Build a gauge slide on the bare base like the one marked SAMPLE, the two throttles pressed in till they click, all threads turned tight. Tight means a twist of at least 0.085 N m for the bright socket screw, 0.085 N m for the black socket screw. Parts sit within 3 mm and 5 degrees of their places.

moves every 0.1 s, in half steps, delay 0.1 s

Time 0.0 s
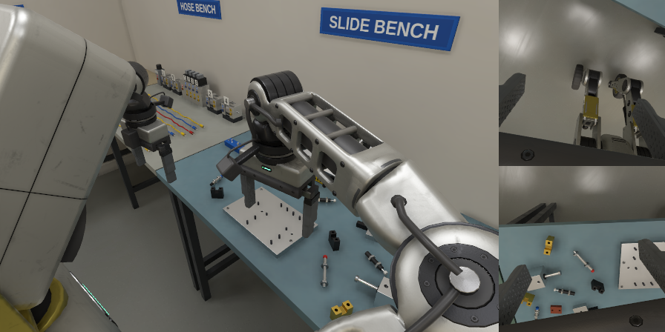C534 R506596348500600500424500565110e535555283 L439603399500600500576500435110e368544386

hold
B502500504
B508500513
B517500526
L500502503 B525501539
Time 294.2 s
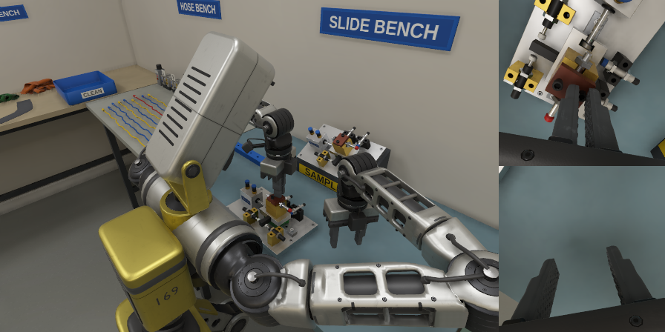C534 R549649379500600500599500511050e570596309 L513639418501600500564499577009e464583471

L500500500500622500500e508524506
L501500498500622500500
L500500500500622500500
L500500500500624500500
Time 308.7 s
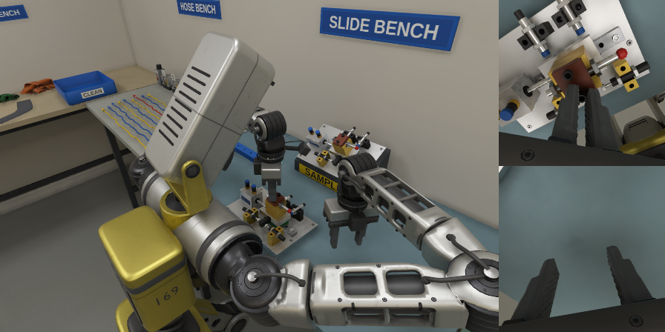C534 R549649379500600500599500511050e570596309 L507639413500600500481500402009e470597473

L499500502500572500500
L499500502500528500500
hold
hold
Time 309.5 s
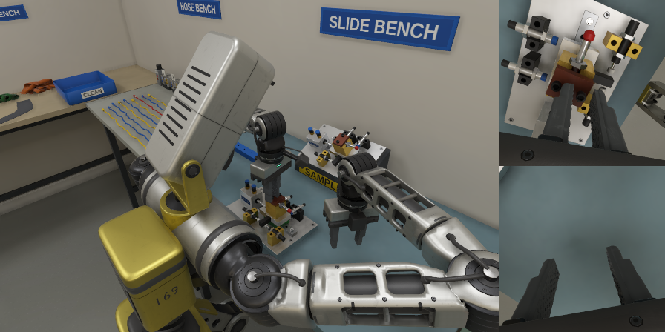C534 R549649379500600500599500511050e570596309 L507639413500600500432500427015e471601473

L500500500500406500500
L500500500500382500500
L500500500500378500500
L500500500500378500500e488470499
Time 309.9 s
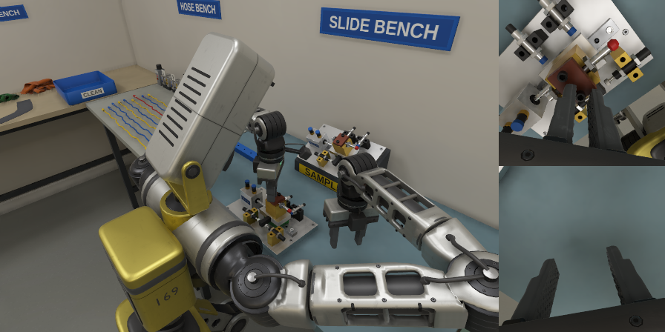C534 R549649379500600500599500511050e570596309 L507639413500600500483500402014e470597473

L500500500500378500500
L500500500500378500500
L500500500498378499500e485470497
L500500500498378499500
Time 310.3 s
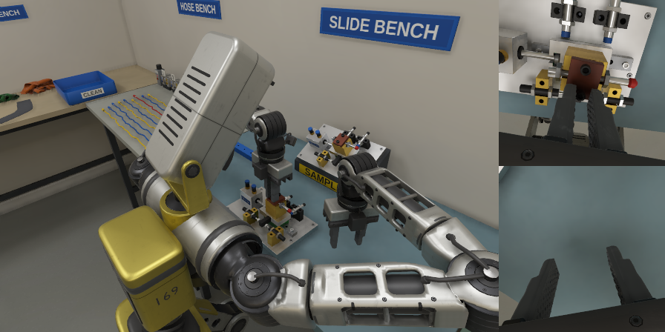C534 R549649379500600500599500511050e570596309 L507639413500600500566500425014e468591473

L500500500500378500500
L500500500500378500500e487466491
L500500500500378500500
L500500500500376500500
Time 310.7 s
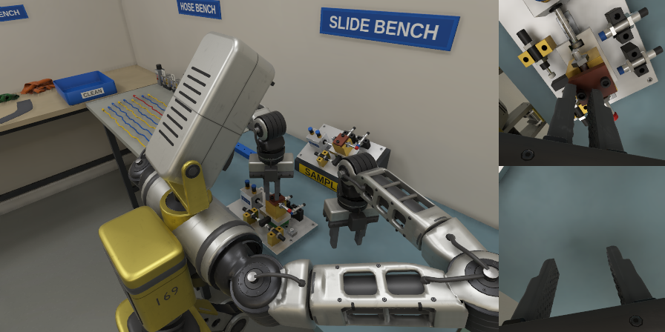C534 R549649379500600500599500511050e570596309 L507639413500600500600500504014e465584472

L500500500498376499500e487464488
L500500500500378500500
L500498500500378500500
L500500500500378500500e487464481
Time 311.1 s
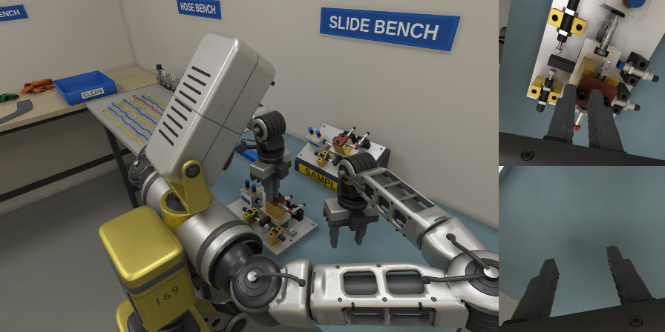C534 R549649379500600500599500511050e570596309 L507639413501600500560500580014e462577469

L500500500500378500500
L498500499500378500500
L500500500500378500500e487460473
L500500500500378500500
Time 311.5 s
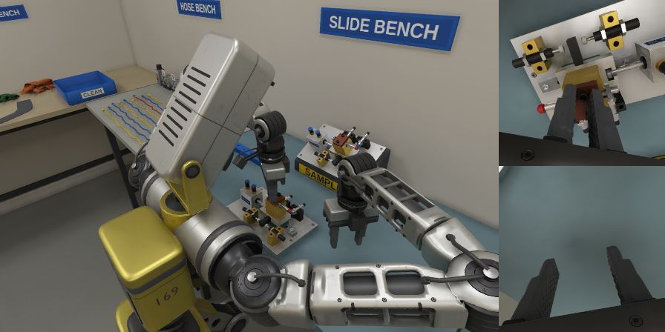C534 R549649379500600500599500511050e570596309 L507639413500600500475500597014e459569465

L500498500500378500500
L500500500500378500500
L500500500500378500500e485458460
L500500500500378500500
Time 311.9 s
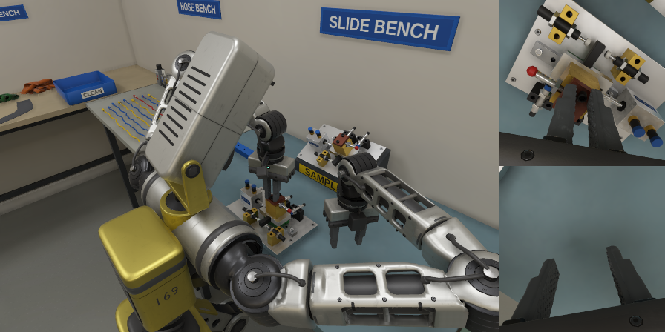C534 R549649379500600500599500511050e570596309 L507639413500600500409500541014e456561459

L500498500500386500500
L500500500500428500500
L500500500500474500500
hold
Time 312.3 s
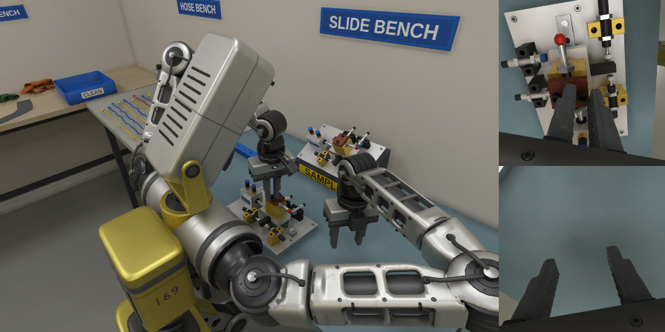C534 R549649379500600500599500511050e570596309 L507639413500600500405500468014e454554451

L500500500500500500500
hold
hold
L500500500500500500486
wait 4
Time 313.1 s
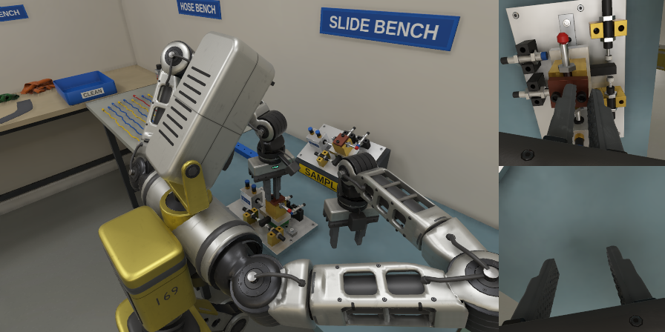C534 R549649379500600500599500511050e570596309 L507639413500600500406500466014e454554450

hold
L500500500500510500500
L500500500500550500500
L500500500500594500500
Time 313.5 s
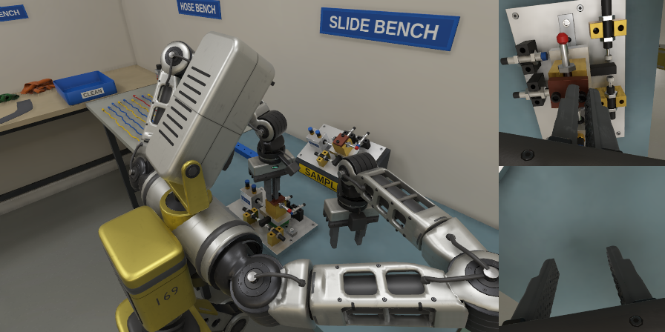C534 R549649379500600500599500511050e570596309 L507639413500600500405500468009e454554451

L500500500500616500500
L500500500500622500500
L501500498500622500500
L501500498500622500500e513536529
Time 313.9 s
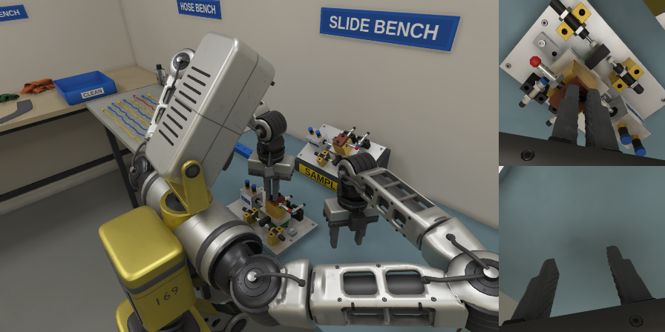C534 R549649379500600500599500511050e570596309 L507639413500600501410499543009e456562459

L501500498500622500500
L500500500500622500500
L500500500500622500500
L500500500500622500500e510534520
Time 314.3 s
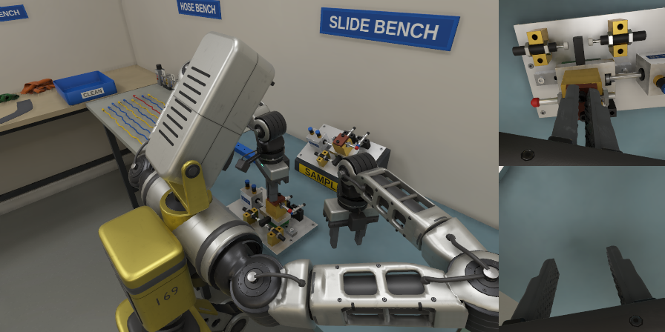C534 R549649379500600500599500511050e570596309 L507639413500600501477499597009e460570465

L501500498500622500500
L501500498500622500500
L501500498499622502500e513536517
L501500498499622502500
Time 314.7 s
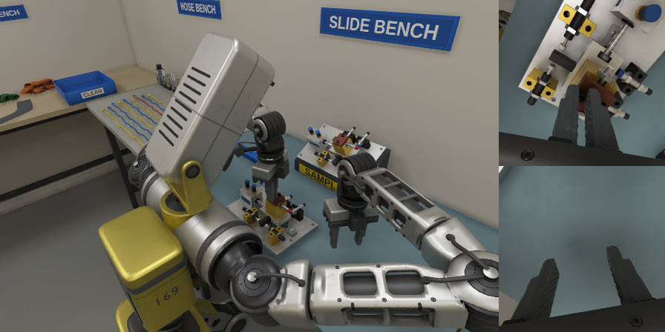C534 R549649379500600500599500511050e570596309 L507639413501600501561499579009e462578469

L501500498499622502500
L500500497498622499500e510532510
L500500497498622499500
L500500497500622500500
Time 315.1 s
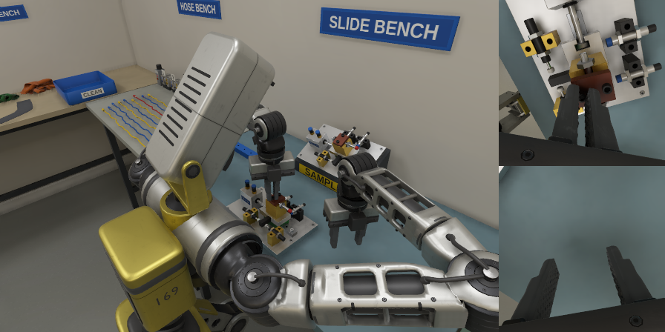C534 R549649379500600500599500511050e570596309 L507639413500600500600500502009e465585472

L500500497499624502500e514530505
L498500499499624502500
L498500499500622500500
L500500500500622500500e512526501
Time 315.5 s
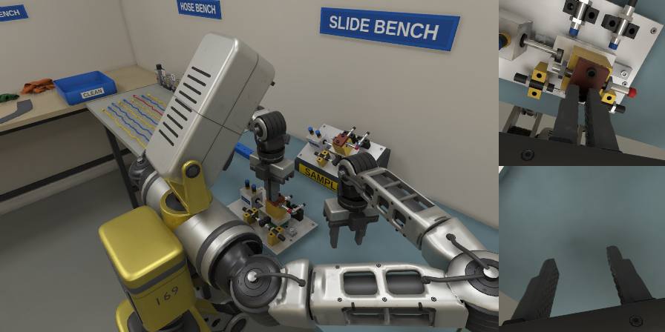C534 R549649379500600500599500511050e570596309 L507639413500600499564499423009e467592473

L500500500500622500500
L500500500500622500500
L497500500500622500500
L499500502502614501500e510522500
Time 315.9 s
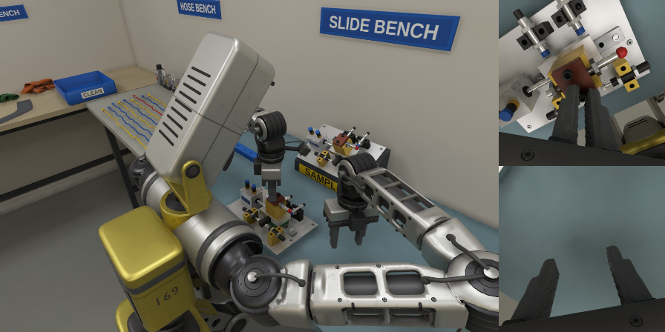C534 R549649379500600500599500511050e570596309 L507639413500600499481499402009e470598473

L499500502502574501500
L500500500500528500500
hold
hold
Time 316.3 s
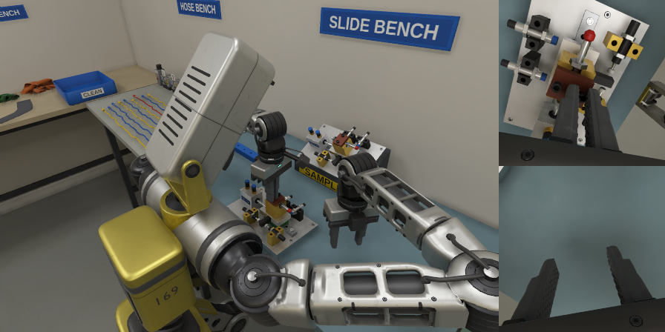C534 R549649379500600500599500511050e570596309 L507639413499600500432499426009e472601473

L500500500500500500510
L500500500500500500506
hold
hold
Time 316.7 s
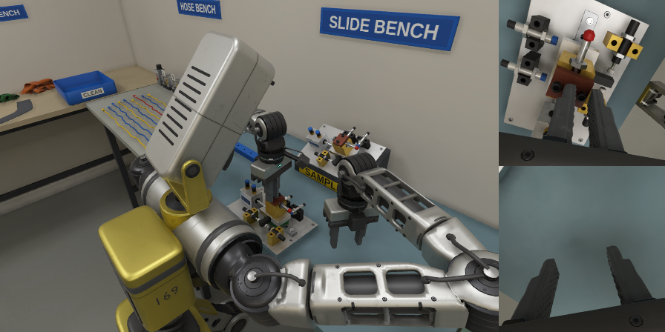C534 R549649379500600500599500511050e570596309 L507639413499600500432499426015e472601473

L500500500500474500500
L500500500500426500500
L500500500500390500500e487470501
L500500500500380500500
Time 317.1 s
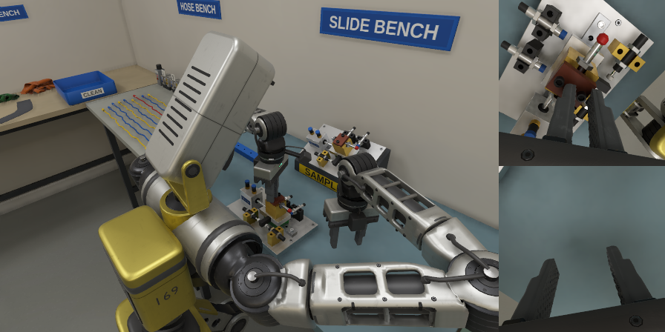C534 R549649379500600500599500511050e570596309 L507639413499600500461500408015e471600473

L500498500500378500500
L500500500500378500500
L500500500500378500500
L500500500500378500500e487470498
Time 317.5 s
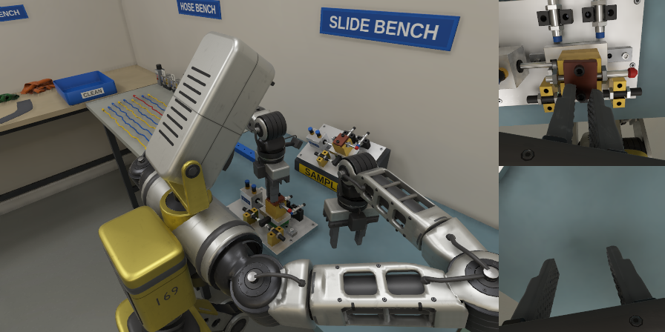C534 R549649379500600500599500511050e570596309 L507639413499600500547500412015e468594473

L500500500500376500500
L500500500500376500500
L500500500500378500500e486466492
L500500500500378500500
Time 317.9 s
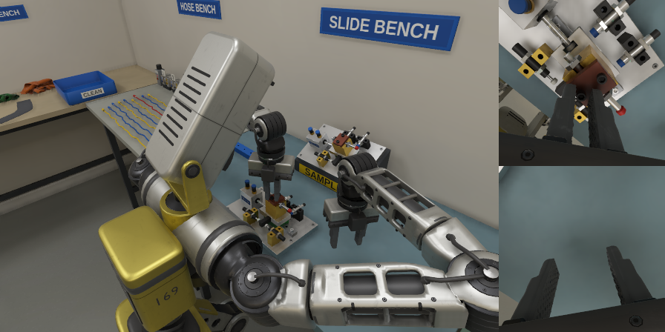C534 R549649379500600500599500511050e570596309 L507639413500600500598500482015e466588472

L500498500500378500500
L500498500500378500500
L500500500501378498500e487462488
L500500500501378498500
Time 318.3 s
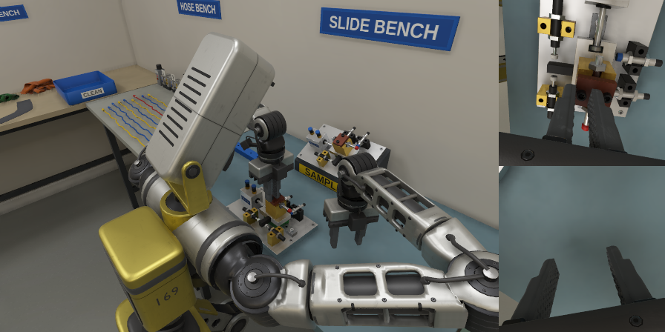C534 R549649379500600500599500511050e570596309 L507639413500600500576500565015e463581471

L500500500500378500500
L500500500500378500500e485462480
L500500500500378500500
L498500499500378500500
